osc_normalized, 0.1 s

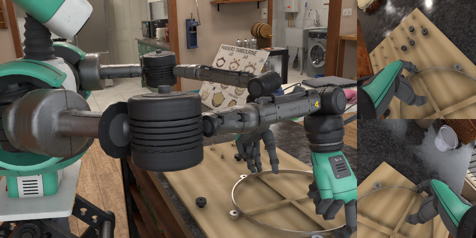R 576 -293 49, -7 40 -91, 16 -90 -40, 75, tips 15 2 125, 24 92 125, 6 93 124, -10 40 67, -22 39 60. L 538 -85 50, 7 -39 -92, 15 -90 40, 75, tips 15 -2 124, 24 -93 125, 6 -92 125, -10 -40 66, -22 -39 60. Base. Camera 207 -832 444, 15 94 -30, 98 -17 -6

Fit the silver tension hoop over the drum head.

[-0.003, 0.012, 0.000, 0.000, 0.000, 0.000, -0.57, 0.000, 0.000, 0.000, 0.000, 0.000, 0.000, 0.000, 0.000, 0.000, 0.000, 0.000, 0.000, 0.000, 0.000, 0.000, 0.002, -0.014, -0.001, -0.004, 0.003, 0.000, -0.56, 0.000, 0.000, 0.000, 0.000, 0.000, 0.000, 0.000, 0.000, 0.000, 0.000, 0.000, 0.000, 0.000, 0.000, 0.000, 0.000, 0.000, 0.000]
